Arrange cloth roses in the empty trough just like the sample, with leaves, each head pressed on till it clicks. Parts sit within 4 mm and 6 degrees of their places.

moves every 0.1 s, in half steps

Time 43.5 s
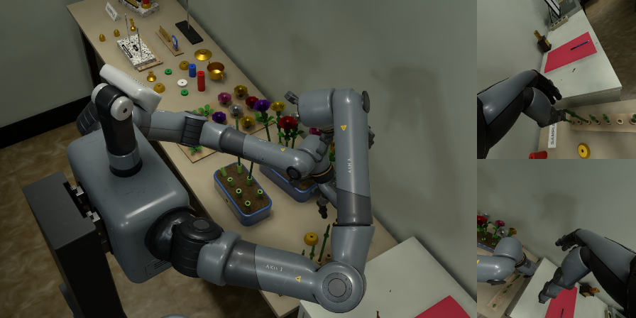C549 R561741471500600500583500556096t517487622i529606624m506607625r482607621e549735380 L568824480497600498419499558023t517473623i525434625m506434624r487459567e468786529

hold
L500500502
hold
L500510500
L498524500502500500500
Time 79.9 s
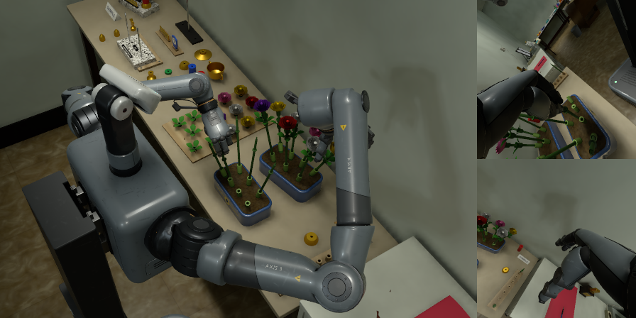C549 R561741472500600500583500556096t517487622i529606624m506607625r482607621e549735380 L489832549523597495461514591000t517460623i524444625m506449624r487458559e387783550

L498510502498500502500
L500502500
L500500498500500500500
hold
hold
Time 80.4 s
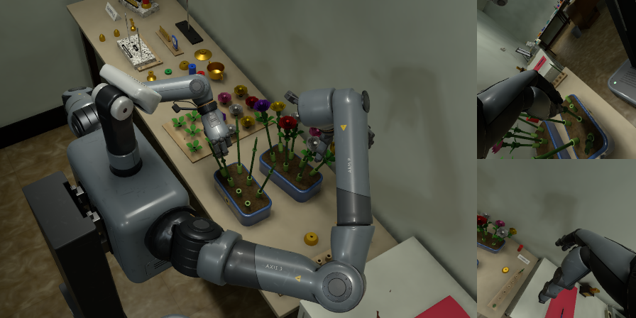C549 R561741471500600500583500556096t517487622i529606624m506607625r482607621e549735380 L488833549522597494461514591000t517460623i524444625m506449624r487458559e387783550

L500500502
L502506502
L504510500
L504510500
L502508500
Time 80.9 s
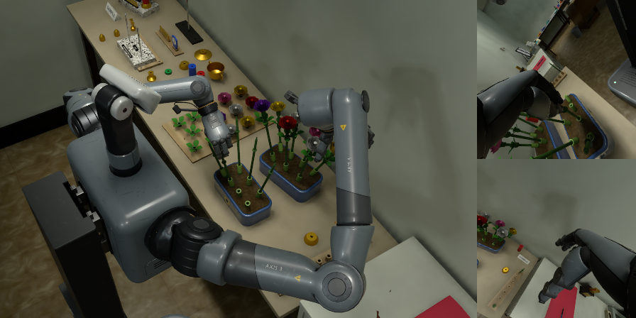C549 R561741472500600500583500556096t517487622i529606624m506607625r482607621e549735380 L489835550522597494461514591000t517460623i524444625m506449624r487458559e388784550

L502510500
L502510500
L502510500
L502510500
L502510500
